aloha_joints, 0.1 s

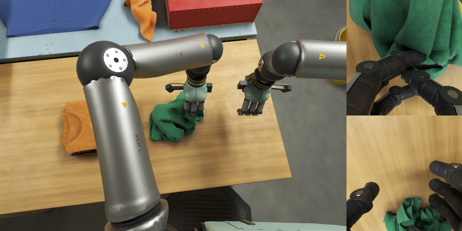R joints 117 11 -122 103 -58 20 0, 497 -39 147, -1 0 -100, -100 0 1, 60, tips 0 -40 145, 23 38 146, 0 38 146, -23 38 146. L joints 108 20 -127 94 -64 31 -20, 480 140 88, -30 0 -95, 95 0 -30, 0, tips 0 5 144, 23 11 141, 0 -10 149, -23 11 140. Torso joints 705. Base. Camera 196 211 913, 30 0 -95, 3 -100 1
[1.878, 0.352, -2.223, 1.641, -1.115, 0.541, -0.347, 0.00, 0.000, 0.005, 0.144, 0.023, 0.011, 0.141, 0.000, -0.010, 0.149, -0.023, 0.011, 0.140, 2.039, 0.201, -2.134, 1.795, -1.020, 0.354, -0.009, 0.48, 0.000, -0.040, 0.145, 0.023, 0.038, 0.146, 0.000, 0.038, 0.146, -0.023, 0.038, 0.146, 0.705, 0.000, 0.000, 0.000]

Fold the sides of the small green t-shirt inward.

[1.914, 0.364, -2.215, 1.652, -1.142, 0.570, -0.358, 0.00, 0.000, -0.017, 0.129, 0.023, 0.012, 0.140, 0.000, 0.014, 0.138, -0.023, 0.011, 0.139, 2.039, 0.201, -2.134, 1.795, -1.020, 0.354, -0.009, 0.47, 0.000, -0.040, 0.145, 0.023, 0.038, 0.146, 0.000, 0.038, 0.146, -0.023, 0.038, 0.146, 0.705, 0.000, 0.000, 0.000]
